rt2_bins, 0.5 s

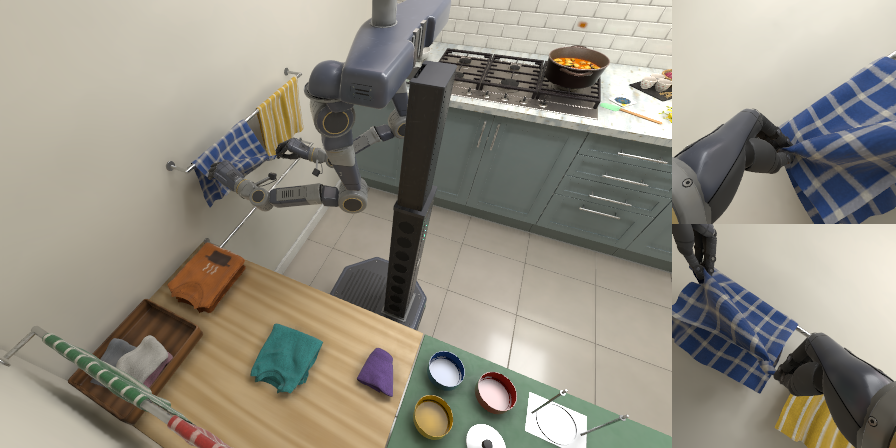R 480 -20 1035, 86 19 -48, 47 10 88, 0, tips 11 47 122, 20 44 123, 3 54 128, -13 47 122, -28 49 109. L 548 248 1130, 87 -15 -48, -47 8 -88, 0, tips 14 -39 125, 22 -52 126, 3 -50 126, -13 -46 122, -28 -49 110. Base. Camera -296 891 1899, 33 -57 -75, -89 -44 -6

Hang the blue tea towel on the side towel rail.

0 151 128 111 128 133 128 255 128 128 128 128 128 128 128 128 128 128 128 128 128 128 128 131 128 123 129 133 128 255 128 128 128 128 128 128 128 128 128 128 128 128 128 128 128 128 128 128
